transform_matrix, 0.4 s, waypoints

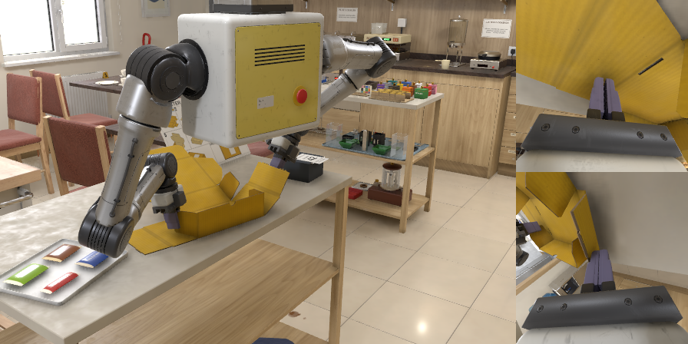R 265 -339 106, 2 58 -82, -3 -82 -58, 0. L 265 62 31, -18 -9 -98, 39 -92 1, 2. Base. Camera -936 857 665, 69 -65 -32, -68 -73 0
right matrix: 0.999 -0.027 0.020 0.265 -0.034 -0.815 0.578 -0.339 0.001 -0.579 -0.816 0.106; gripper: 0.000
left matrix: 0.902 0.391 -0.182 0.265 0.381 -0.920 -0.090 0.062 -0.202 0.012 -0.979 0.031; gripper: 0.002
base: 0.000 0.000 0.000

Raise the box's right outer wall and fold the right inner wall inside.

right matrix: 0.999 -0.026 0.021 0.266 -0.034 -0.812 0.583 -0.276 0.002 -0.583 -0.812 0.122; gripper: 0.053
left matrix: 0.900 0.397 -0.183 0.265 0.387 -0.918 -0.087 0.062 -0.203 0.008 -0.979 0.031; gripper: 0.000
